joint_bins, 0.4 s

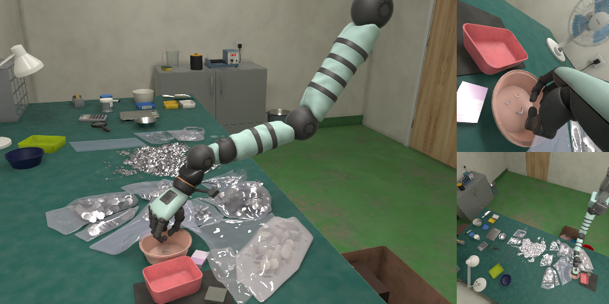R joints -4 26 60 -15 -47 -16, 627 102 50, 10 -12 -99, 86 52 3, 1, tips 16 34 108, 22 58 110, 5 43 75, -11 40 67, -27 38 59. Torso joints 338. Base. Camera 732 1032 661, -27 -89 -36, -96 29 1

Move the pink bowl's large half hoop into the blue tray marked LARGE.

129 136 94 133 153 119 4 128 128 128 128 128 128 128 128 128 128 128 128 128 128 128 128 128 128 128
